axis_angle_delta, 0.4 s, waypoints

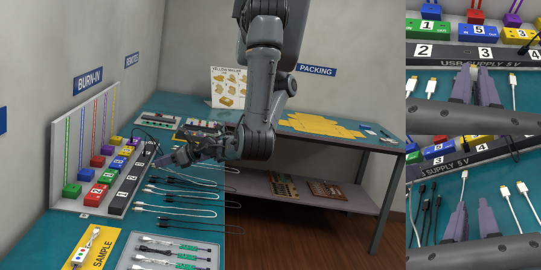R 175 -113 54, 87 -1 -50, -5 -100 -6, 20. L 303 11 65, 85 -16 -50, -18 -98 1, 15. Base. Camera 148 1327 605, 1 -95 -30, -99 -5 14

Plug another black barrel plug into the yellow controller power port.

right position: -0.1 8.6 -1.1; rotation: -0.88 0.16 -0.46 2.9
left position: -1.1 6.1 0.3; rotation: 0.08 -0.23 -0.97 1.4; gripper: 0.0
base: 0.0 -0.1 0.0
